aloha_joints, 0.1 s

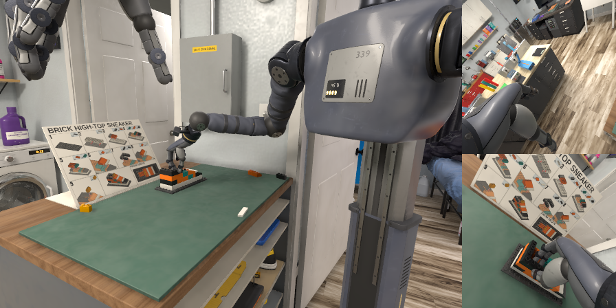R joints -39 38 40 116 20 -75 55, 280 -603 93, -2 -2 -100, 44 -90 1, 10, tips 15 34 124, 24 59 125, 6 59 125, -10 43 56, -22 41 51. L joints 88 21 -65 91 54 -98 60, 607 54 397, 0 0 -100, -100 0 0, 96, tips 15 12 123, 21 -106 124, 4 -106 125, -13 -107 122, -28 -104 102. Torso joints 828. Base. Camera 651 353 371, -54 -82 -21, -84 54 2
[1.539, 0.369, -1.141, 1.595, 0.944, -1.705, 1.044, 1.00, 0.015, 0.012, 0.123, 0.021, -0.106, 0.124, 0.004, -0.106, 0.125, -0.013, -0.107, 0.122, -0.028, -0.104, 0.102, -0.683, 0.671, 0.702, 2.024, 0.353, -1.316, 0.962, 0.10, 0.015, 0.034, 0.124, 0.024, 0.059, 0.125, 0.006, 0.059, 0.125, -0.010, 0.043, 0.056, -0.022, 0.041, 0.051, 0.828, 0.000, 0.000, 0.000]

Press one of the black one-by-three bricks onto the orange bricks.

[1.540, 0.368, -1.141, 1.592, 0.944, -1.705, 1.042, 1.00, 0.015, 0.012, 0.123, 0.021, -0.106, 0.124, 0.004, -0.106, 0.125, -0.013, -0.107, 0.122, -0.028, -0.104, 0.102, -0.682, 0.670, 0.699, 2.024, 0.350, -1.315, 0.963, 0.11, 0.015, 0.032, 0.124, 0.024, 0.061, 0.125, 0.007, 0.060, 0.125, -0.010, 0.042, 0.056, -0.021, 0.041, 0.051, 0.828, 0.000, 0.000, 0.000]
